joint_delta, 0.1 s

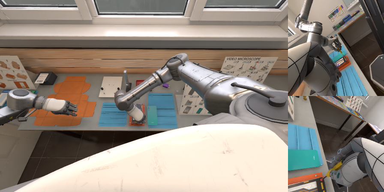R joints 59 22 -96 105 91 -90 -115, 346 -68 113, -3 -5 -100, -85 -52 5, 4, tips 17 42 133, 26 62 135, 7 63 135, -11 36 73. L joints 42 73 -79 87 -35 63 60, 452 302 240, -9 -29 -95, 30 91 -30, 0, tips 23 -48 87, 19 -50 134, 6 -47 80, -11 -44 71. Torso joints 918. Base. Head -18 60. Camera 119 -18 836, 47 -16 -87, -31 -95 0

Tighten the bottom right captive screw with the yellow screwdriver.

R500500500498500500499496t504518493i498491497m499490495r500500500 Lt500500500i499499500m500500500r500500500 B500500500 E501500
